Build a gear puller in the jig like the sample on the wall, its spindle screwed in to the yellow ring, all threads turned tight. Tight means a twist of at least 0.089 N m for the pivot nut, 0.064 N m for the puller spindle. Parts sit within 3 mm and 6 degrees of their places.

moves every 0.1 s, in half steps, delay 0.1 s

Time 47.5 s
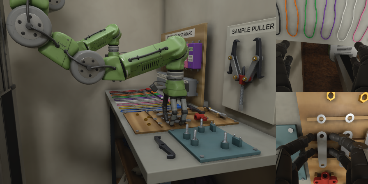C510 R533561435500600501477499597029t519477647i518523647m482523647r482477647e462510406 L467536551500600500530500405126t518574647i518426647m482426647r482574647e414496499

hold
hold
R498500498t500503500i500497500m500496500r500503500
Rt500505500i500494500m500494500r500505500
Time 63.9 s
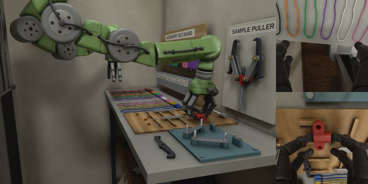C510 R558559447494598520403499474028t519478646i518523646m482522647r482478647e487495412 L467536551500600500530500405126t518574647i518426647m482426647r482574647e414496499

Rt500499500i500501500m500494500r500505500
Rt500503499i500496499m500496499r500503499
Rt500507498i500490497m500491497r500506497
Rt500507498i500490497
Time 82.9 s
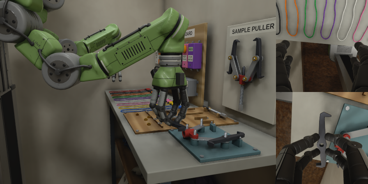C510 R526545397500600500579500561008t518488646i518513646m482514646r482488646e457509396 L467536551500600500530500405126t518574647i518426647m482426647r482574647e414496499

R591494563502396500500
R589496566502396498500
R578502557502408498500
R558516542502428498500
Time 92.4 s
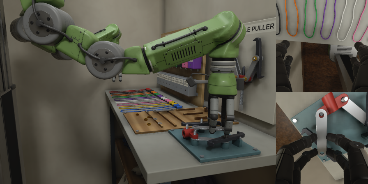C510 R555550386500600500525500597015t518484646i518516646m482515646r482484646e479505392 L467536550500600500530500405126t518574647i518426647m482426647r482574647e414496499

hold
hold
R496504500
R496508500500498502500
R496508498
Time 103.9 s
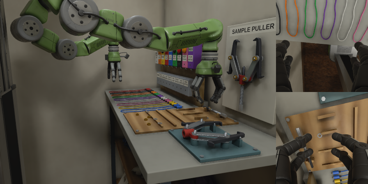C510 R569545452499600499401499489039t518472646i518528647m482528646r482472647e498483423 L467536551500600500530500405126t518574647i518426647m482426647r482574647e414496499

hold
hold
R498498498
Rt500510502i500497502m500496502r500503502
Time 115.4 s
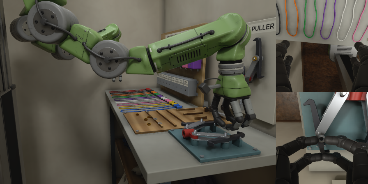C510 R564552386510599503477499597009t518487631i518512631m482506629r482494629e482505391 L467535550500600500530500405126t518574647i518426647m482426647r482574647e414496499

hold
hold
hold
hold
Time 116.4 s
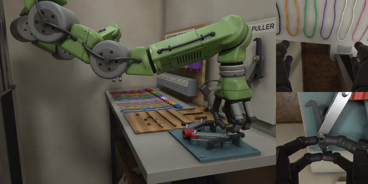C510 R564552386510600502477500597009t518487631i518512631m482506629r482494629e482505391 L467536551500600500530500405126t518574647i518426647m482426647r482574647e414496499

R496508500
R498508500
R498508500
R498508500
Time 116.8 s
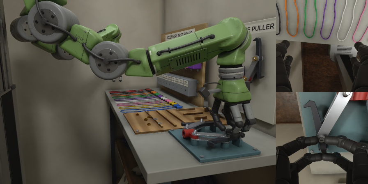C510 R564554386509600502477500597009t518487631i518512631m482506629r482494629e482505391 L467536551500600500530500405126t518574647i518426647m482426647r482574647e414496499

hold
hold
hold
R498500500t500503498i500496498m500498499r500502499
R498502500t500499500i500499500m500499500r500501500
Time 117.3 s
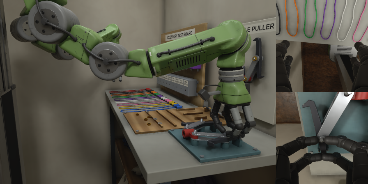C510 R564555386510600502477500597009t518487631i518512631m482506629r482494629e482506391 L467536551500600500530500405126t518574647i518426647m482426647r482574647e414496499

Ri500501500m500501500r500499500
Rt500498500i500502500m500502500r500498500
Rt500497500i500503500m500502499r500498499
R496494500t500497500i500504500m500503500r500497500
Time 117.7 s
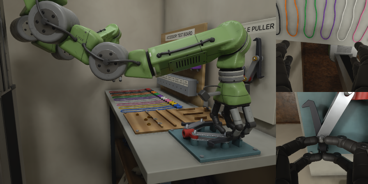C510 R564556386510600502477500597011t518486631i518513631m482508630r482492630e482506391 L467536551500600500530500405126t518574647i518426647m482426647r482574647e414496499

R489476509t500494500i500507500m500510501r500490501
R478462524t500497500i500505500r500490501
R453470555m500507501
R430490581
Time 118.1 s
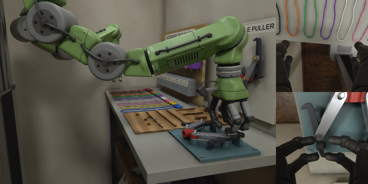C510 R561551389510599502477500597022t518481631i518519631m482516630r482483630e478507393 L467536550500600500530500405126t518574647i518426647m482426647r482574647e414496499

R417504595500500500500m500502500
R415506599e429520529 Le502502502
R415506601
R417506599
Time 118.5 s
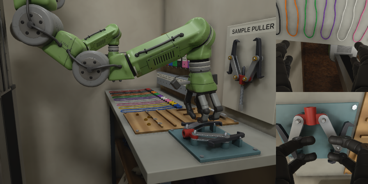C510 R544551409511599502477501597022t518481631i518520631m482519631r482481630e463511399 L467536551500600500530500405126t518574647i518426647m482426647r482574647e414496499

R415510597
R419512592
R437522575
R457530550
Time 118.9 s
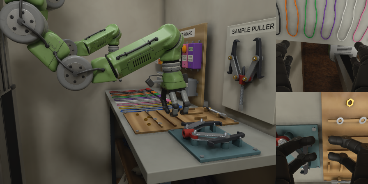C510 R528553428511599502477501597022t518481631i518520631m482519631r482481630e452515402 L467536551500600500530500405126t518574647i518426647m482426647r482574647e414496499

R478522524
R491508507
hold
hold
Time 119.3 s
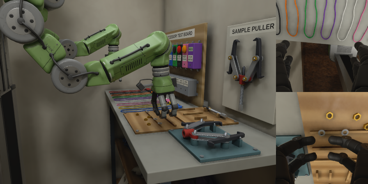C510 R524557433510599502477500597022t518481631i518520631m482519631r482481630e450516402 L467536551500600500530500405126t518574647i518426647m482426647r482574647e414496499

hold
hold
R498510500
R500520500
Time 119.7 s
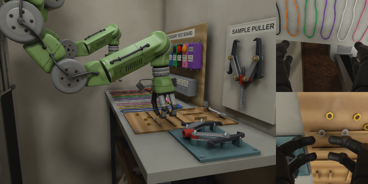C510 R524558433510599502477500597022t518481631i518520631m482519631r482481630e450516402 L467536551500600500530500405126t518574647i518426647m482426647r482574647e414496499

R500526500
R500524498
R498518498
R498514498
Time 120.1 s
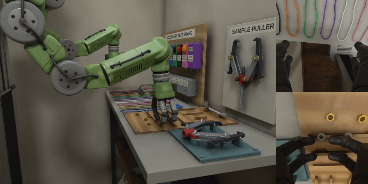C510 R524563433510599502477500597022t518481631i518520631m482519631r482481630e449518402 L467536551500600500530500405126t518574647i518426647m482426647r482574647e414496499

hold
hold
hold
Rt500503500i500497500m500497500r500503500
Rt500505500i500495500m500495500r500505500
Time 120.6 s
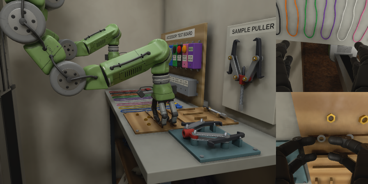C510 R524563433510599502477500597022t518481631i518519631m482519631r482481630e449518402 L467536551500600500530500405126t518574647i518426647m482426647r482574647e414496499

Rm500495500
Rt500503500i500495500m500495500r500505500
Rt500503500i500495500m500495500r500505500
Ri500495500m500495500r500505500
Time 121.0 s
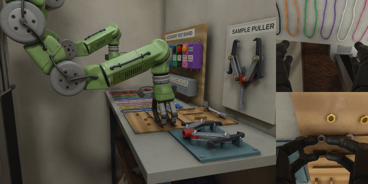C510 R524563433510599502477500597011t518486630i518513630m482513631r482487630e449518402 L467536551500600500530500405126t518574647i518426647m482426647r482574647e414496499

Rt500498500i500501500m500495500r500505500
R498502498m500495500r500505500
Ri500501500m500495500r500505500
Rt500502500i500497500m500498499r500501499
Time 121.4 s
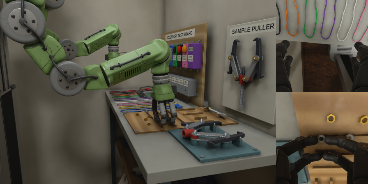C510 R524563433510599502477500597011t518486630i518513630m482507631r482493631e449518402 L467536551500600500530500405126t518574647i518426647m482426647r482574647e414496499

Rt500505499i500493498m500496497r500504497
Rt500506498i500493497m500495496r500505496
R498500498i500492497
R498492498m500495497
R500480498
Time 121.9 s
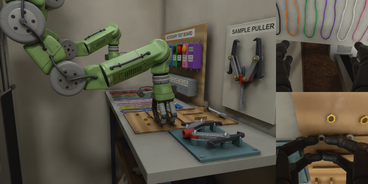C510 R524563433510599502477500597010t518487631i518513631m482506630r482494629e449518401 L467536551500600500530500405126t518574647i518426647m482426647r482574647e414496499

R503460492500504500500i500492496
R510446477500510500500
R524452439500526500500
R541466404500542500500
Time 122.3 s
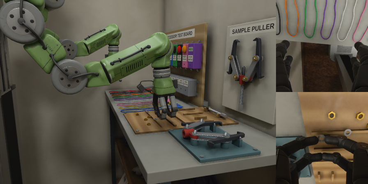C510 R526555430510599502482500598010t518487631i518513631m482506630r482494629e451515401 L467536551500600500530500405126t518574647i518426647m482426647r482574647e414496499

R551478382500552502500
R552482378500554502500
R552484378498554500500
R549486383498550498500
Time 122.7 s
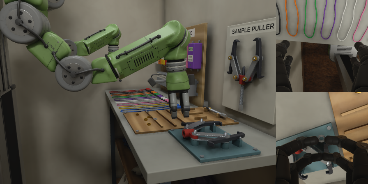C510 R536551406509600499518499598010t518487631i518513631m482506630r482494629e459513397 L467536551500600500530500405126t518574647i518426647m482426647r482574647e414496499

R539500404498542498500
R528516433498530498500
R513516467498516498500
hold
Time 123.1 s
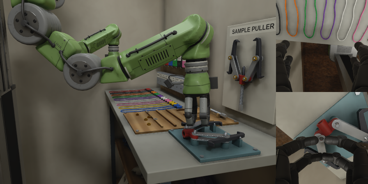C510 R544552388509600496543500590010t518487631i518513631m482506630r482494629e465513394 L467536551500600500530500405126t518574647i518426647m482426647r482574647e414496499

R498498500
hold
R498500500
R498504500
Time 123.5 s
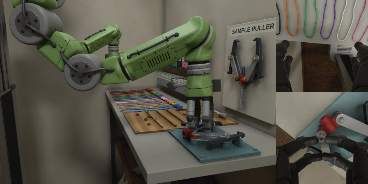C510 R544552388509599496544500590010t518487631i518513631m482506630r482494629e465513394 L467536551500600500530500405126t518574647i518426647m482426647r482574647e414496499

R498506500
R498508500
R498508500
R498508500
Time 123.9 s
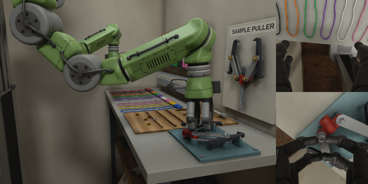C510 R544554388509599496544500590010t518487631i518513631m482506630r482494629e464513394 L467536551500600500530500405126t518574647i518426647m482426647r482574647e414496499

R498508498
R498506498
hold
Rt500505498i500491495
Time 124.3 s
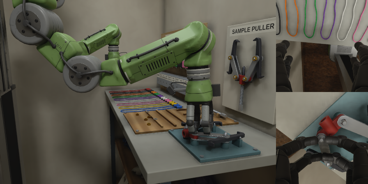C510 R544555388509599496544500590010t518487631i518513631m482506630r482494629e464514394 L467536551500600500530500405126t518574647i518426647m482426647r482574647e414496499

hold
Rt500503498i500493496m500496498r500504498
R498500500t500501499i500498499m500499499r500501499
Rt500500499i500501500m500501500r500499500
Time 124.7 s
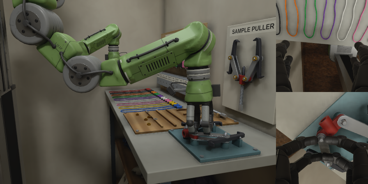C510 R544555388509599496544500590010t518486631i518512631m482506630r482494630e464514394 L467536551500600500530500405126t518574647i518426647m482426647r482574647e414496499

Rt500499499i500502500m500501500r500499500
Rt500498500i500503500m500502500r500498500
Rt500495500i500505500m500507500r500493500
R498494502t500494500i500506500m500511500r500489500
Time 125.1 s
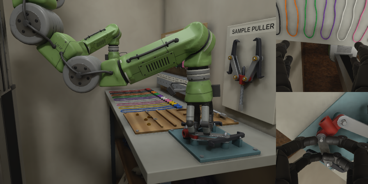C510 R544555388509599496544500590013t518485631i518514631m482508630r482492630e464514394 L467536551500600500530500405126t518574647i518426647m482426647r482574647e414496499

R493478513500496502500t500497500r500491501
R487462529500490502500i500502500
R472472565500476500500
R459490596500466500500m500501501
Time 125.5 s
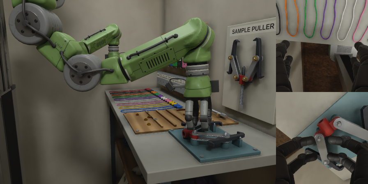C510 R542551392509600496539500592022t518481631i518519631m482518630r482482630e462513396 L467536550500600500530500405126t518574647i518426647m482426647r482574647e414496499

R451504615500460502500r500499500
R449506620500458502500
R451506619500458500500
R451506617502458500500
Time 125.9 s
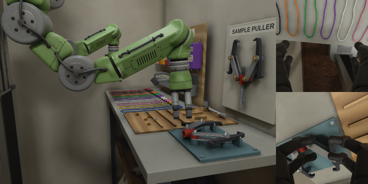C510 R533551416509600498511501599022t518481631i518519631m482519631r482481631e455514401 L467536551500600500530500405126t518574647i518426647m482426647r482574647e414496499

R451508617502460500500
R453510613502460500500
R463520590502468500500
R474528561502478500500
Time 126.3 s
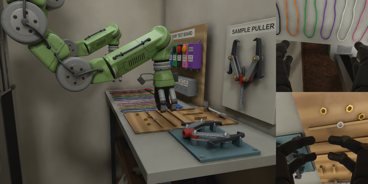C510 R523553440510599501483501599022t518481631i518519631m482519631r482481631e452516405 L467536551500600500530500405126t518574647i518426647m482426647r482574647e414496499

R487522529
R495508509
hold
hold
